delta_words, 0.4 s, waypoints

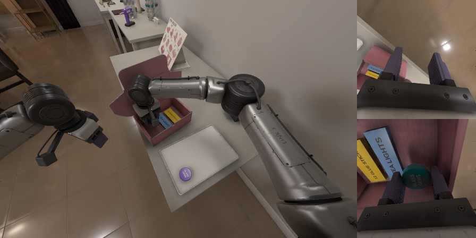R -130 452 326, 0 100 0, -78 0 -63, 48. L -286 371 181, 0 100 0, -93 0 36, 50. Base. Head -22 55. Camera 532, 0 81 58, 100 0 0

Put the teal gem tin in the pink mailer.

R down 58 tipaway 1 open 15 L right 0 B500500500
